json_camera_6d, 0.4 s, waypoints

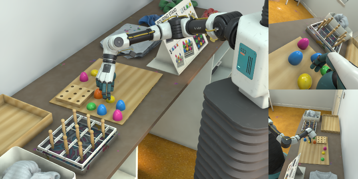R -112 16 1727, 0 83 55, -24 54 -81, 52, tips 15 13 124, 23 80 125, 6 80 125, -10 40 66, -21 39 59. Base. Camera 1025, 0 -83 -56
{"arm": {"position": [-0.112, 0.016, 1.727], "rotation": [0.970, 0.137, -0.201, -0.243, 0.535, -0.809], "gripper": 0.052, "thumb": [0.015, 0.013, 0.124], "index": [0.023, 0.080, 0.125], "middle": [0.006, 0.080, 0.125], "ring": [-0.010, 0.040, 0.066], "little": [-0.021, 0.039, 0.059]}, "base": [0.000, 0.000, 0.000]}

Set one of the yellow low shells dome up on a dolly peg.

{"arm": {"position": [-0.113, 0.040, 1.743], "rotation": [0.970, 0.138, -0.200, -0.243, 0.536, -0.809], "gripper": 0.052, "thumb": [0.015, 0.013, 0.124], "index": [0.023, 0.080, 0.125], "middle": [0.006, 0.081, 0.125], "ring": [-0.010, 0.040, 0.066], "little": [-0.022, 0.039, 0.059]}, "base": [0.000, 0.000, 0.000]}
